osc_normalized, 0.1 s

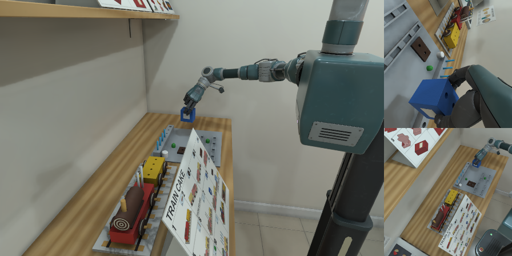R 592 -433 164, 49 3 -87, -6 100 0, 52, tips 15 13 124, 24 81 126, 7 81 126, -10 41 58, -22 40 53. Base. Camera 191 674 615, 29 -86 -43, -94 -33 3

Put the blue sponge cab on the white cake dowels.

[0.025, 0.131, 0.062, 0.000, 0.000, 0.000, 0.22, 0.000, 0.000, 0.000, 0.000, 0.000, 0.000, 0.000, 0.000, 0.000, 0.000, 0.000, 0.000, 0.000, 0.000, 0.000, 0.000, 0.000, 0.000]
